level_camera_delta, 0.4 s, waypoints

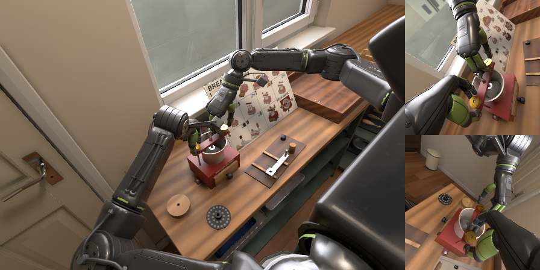R 7 504 558, 1 100 0, -76 1 -65, 33, tips 15 23 124, 24 71 125, 7 71 125, -10 41 63, -21 39 59. L -92 503 479, -1 100 0, -7 0 -100, 33, tips 14 -22 124, 24 -71 125, 7 -70 125, -9 -40 62, -22 -39 57. Base. Camera 682, -9 69 72, 99 13 0

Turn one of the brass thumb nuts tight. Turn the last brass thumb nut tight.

R499500500500417500492t500503500i500497500m500497500r500500503l500500501 L500499501501417499487t501492500i500507500m500508500r500500504l501500503 B500500500
